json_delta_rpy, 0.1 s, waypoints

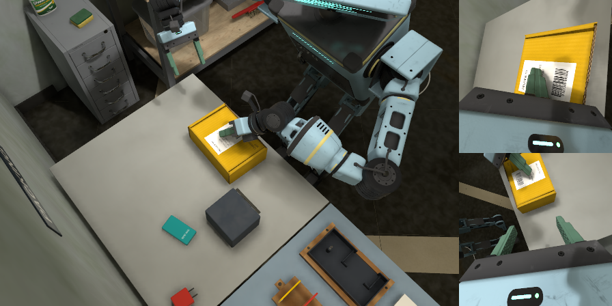R 492 -223 192, 13 61 -78, 98 -21 0, 80. L 535 -9 96, 47 -60 -65, -79 5 -61, 0. Base. Camera 931 468 1116, -31 -36 -88, -75 66 0

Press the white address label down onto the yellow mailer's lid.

{"right": {"position": {"x": -0.2, "y": 0.5, "z": 0.0}, "rotation": {"roll": 0.1, "pitch": -0.1, "yaw": 0.3}}, "left": {"position": {"x": 31.1, "y": -1.7, "z": 3.0}, "rotation": {"roll": -0.2, "pitch": -0.1, "yaw": 0.0}}, "base": {"forward": -0.7, "left": -0.4, "turn_left": 0.0}}
